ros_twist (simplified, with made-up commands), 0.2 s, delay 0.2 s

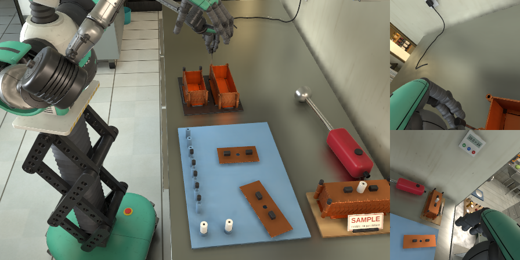R 480 -131 578, 0 0 -100, 100 0 0, 96, tips 15 -12 123, 21 106 124, 4 106 125, -13 107 122, -28 104 102. L 427 506 156, 2 5 -100, -45 -89 -5, 3, tips 15 -37 124, 24 -57 125, 6 -53 125, -10 -43 56, -22 -42 51. Base. Camera 596 -900 990, -12 72 -68, 98 18 1

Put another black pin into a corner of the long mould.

right_twist: {linear: {x: 0.000, y: 0.000, z: 0.000}, angular: {x: 0.00, y: 0.00, z: 0.00}}
right_gripper: {position: 0.096}
right_thumb: {thumb_x: 0.000, thumb_y: 0.000, thumb_z: 0.000}
right_index: {index_x: 0.000, index_y: 0.000, index_z: 0.000}
right_middle: {middle_x: 0.000, middle_y: 0.000, middle_z: 0.000}
right_ring: {ring_x: 0.000, ring_y: 0.000, ring_z: 0.000}
right_little: {little_x: 0.000, little_y: 0.000, little_z: 0.000}
left_twist: {linear: {x: 0.000, y: 0.000, z: 0.000}, angular: {x: 0.00, y: 0.00, z: 0.00}}
left_gripper: {position: 0.000}
left_thumb: {thumb_x: 0.000, thumb_y: 0.000, thumb_z: 0.000}
left_index: {index_x: 0.000, index_y: 0.000, index_z: 0.000}
left_middle: {middle_x: 0.000, middle_y: 0.000, middle_z: 0.000}
left_ring: {ring_x: 0.000, ring_y: 0.000, ring_z: 0.000}
left_little: {little_x: 0.000, little_y: 0.000, little_z: 0.000}
cmd_vel: {linear: {x: 0.000, y: 0.000}, angular: {z: 0.00}}
